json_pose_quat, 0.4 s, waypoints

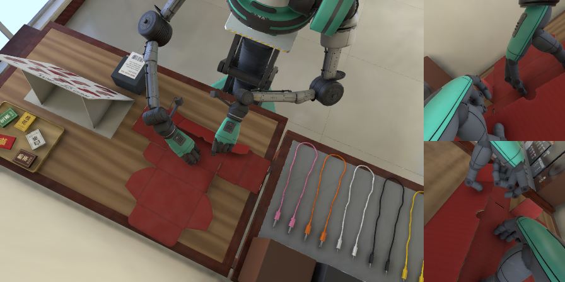R 572 -69 16, 1 1 -100, 18 98 1, 86, tips 15 -5 124, 20 97 126, 2 97 124, -12 97 122, -28 96 106. L 529 39 46, 38 -2 -92, -92 0 -38, 29, tips 17 -17 107, 16 -78 107, 6 -44 74, -10 -40 66, -22 -39 59. Base. Camera 822 120 975, -32 -11 -94, -42 91 3
{"right": {"position": [0.572, -0.069, 0.016], "rotation": [0.006, 0.089, 0.996, 0.004], "gripper": 0.086, "thumb": [0.015, -0.005, 0.124], "index": [0.020, 0.097, 0.126], "middle": [0.002, 0.097, 0.124], "ring": [-0.012, 0.097, 0.122], "little": [-0.028, 0.096, 0.106]}, "left": {"position": [0.529, 0.039, 0.046], "rotation": [0.132, -0.692, 0.695, -0.145], "gripper": 0.029, "thumb": [0.017, -0.017, 0.107], "index": [0.016, -0.078, 0.107], "middle": [0.006, -0.044, 0.074], "ring": [-0.010, -0.040, 0.066], "little": [-0.022, -0.039, 0.059]}, "base": [0.000, 0.000, 0.000]}

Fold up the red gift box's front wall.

{"right": {"position": [0.570, -0.070, 0.000], "rotation": [-0.004, 0.084, 0.996, -0.003], "gripper": 0.084, "thumb": [0.015, -0.002, 0.125], "index": [0.021, 0.095, 0.126], "middle": [0.004, 0.097, 0.126], "little": [-0.028, 0.098, 0.106]}, "left": {"position": [0.537, 0.043, 0.033], "rotation": [0.136, -0.692, 0.695, -0.143], "thumb": [0.012, -0.016, 0.106], "little": [-0.021, -0.039, 0.060]}}
